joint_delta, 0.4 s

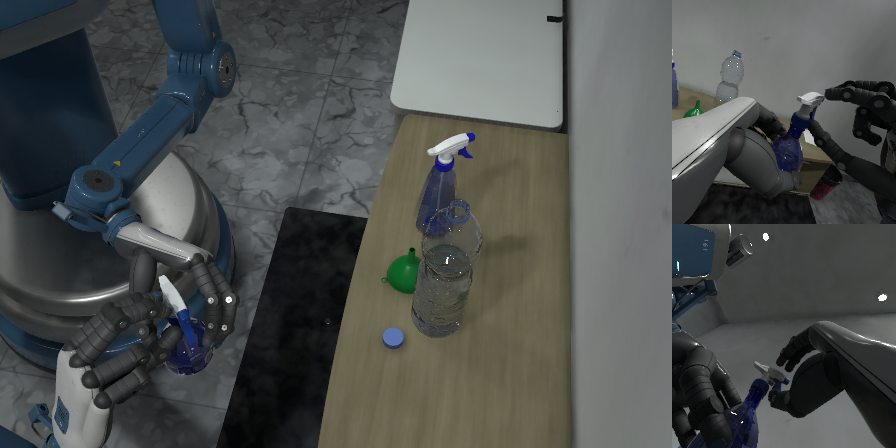R joints 57 30 -98 58 32 97 39, 679 -56 283, -8 99 9, -12 -9 99, 47, tips 22 32 176, 34 100 178, 9 100 178, -14 61 81, -32 60 73. L joints 3 8 -49 110 -62 -70 130, 655 -30 178, 82 -36 -45, -49 -85 -21, 66, tips 21 -22 177, 30 -107 178, 6 -111 178, -18 -106 172, -39 -106 155. Torso joints 231. Camera 1229 -154 1151, -51 35 -79, 57 82 0

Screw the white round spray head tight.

R492604518640495359354492t499503500i500495500m500495500r500496513l502496512 L516536495492511546490485t502460490i499521496m501513497r500504499l500499500
